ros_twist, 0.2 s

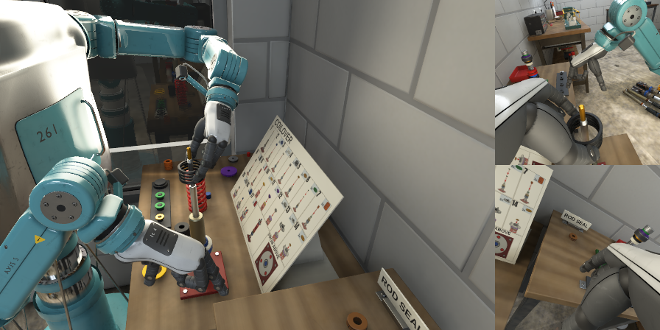R 439 -220 920, 0 14 -99, 100 -4 0, 72, tips 15 -12 123, 16 105 124, 6 44 74. L 404 -17 1002, -47 -28 -84, -53 85 1, 29, tips 15 -16 124, 15 -75 125, 7 -45 63. Base. Camera 573 -535 1329, -10 85 -51, 99 12 0

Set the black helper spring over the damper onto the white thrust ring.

right_twist: {linear: {x: 0.000, y: 0.000, z: 0.000}, angular: {x: 0.00, y: 0.00, z: 0.00}}
right_gripper: {position: 0.072}
right_thumb: {thumb_x: 0.000, thumb_y: 0.000, thumb_z: 0.000}
right_index: {index_x: 0.000, index_y: 0.000, index_z: 0.000}
right_middle: {middle_x: 0.000, middle_y: 0.000, middle_z: 0.000}
left_twist: {linear: {x: 0.000, y: -0.001, z: -0.170}, angular: {x: 0.00, y: 0.00, z: 0.00}}
left_gripper: {position: 0.014}
left_thumb: {thumb_x: 0.000, thumb_y: 0.000, thumb_z: 0.000}
left_index: {index_x: 0.000, index_y: 0.000, index_z: 0.000}
left_middle: {middle_x: 0.000, middle_y: 0.000, middle_z: 0.000}
cmd_vel: {linear: {x: 0.000, y: 0.000}, angular: {z: 0.00}}
